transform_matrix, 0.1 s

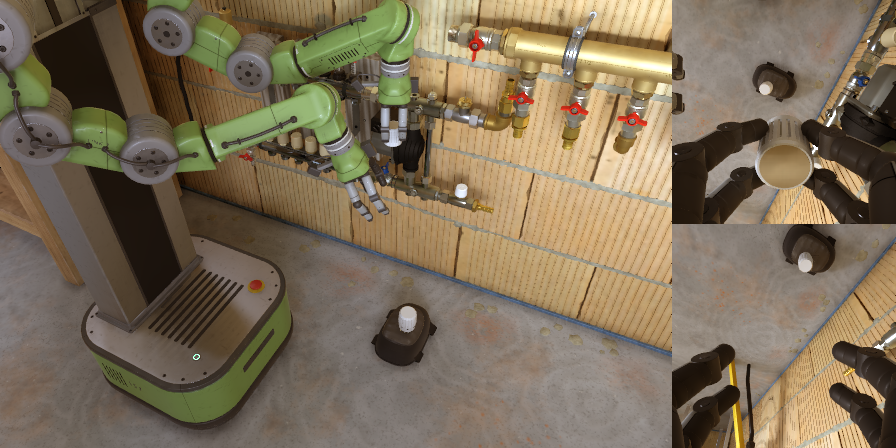R 478 190 636, 37 20 -91, -47 88 0, 74, tips 18 -45 147, 18 45 147, -18 45 147, -18 -45 147. L 449 351 692, 0 0 -100, -38 92 0, 23, tips 19 20 145, 18 -19 145, -18 -13 144, -18 13 145. Camera 886 -622 1399, -39 62 -68, 87 48 -6
right matrix: -0.800 -0.474 0.369 0.478 -0.428 0.881 0.202 0.190 -0.421 0.004 -0.907 0.636; gripper: 0.074; thumb: 0.018 -0.045 0.147; index: 0.018 0.045 0.147; middle: -0.018 0.045 0.147; ring: -0.018 -0.045 0.147
left matrix: -0.923 -0.384 0.001 0.449 -0.384 0.923 0.002 0.351 -0.001 0.001 -1.000 0.692; gripper: 0.023; thumb: 0.019 0.020 0.145; index: 0.018 -0.019 0.145; middle: -0.018 -0.013 0.144; ring: -0.018 0.013 0.145

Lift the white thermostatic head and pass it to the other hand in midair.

right matrix: -0.800 -0.473 0.369 0.478 -0.428 0.881 0.202 0.191 -0.421 0.004 -0.907 0.614
left matrix: -0.923 -0.384 0.001 0.448 -0.384 0.923 0.002 0.351 -0.002 0.001 -1.000 0.669; gripper: 0.008; thumb: 0.017 0.001 0.137; index: 0.020 0.008 0.132; middle: -0.016 0.002 0.138; ring: -0.016 -0.002 0.139
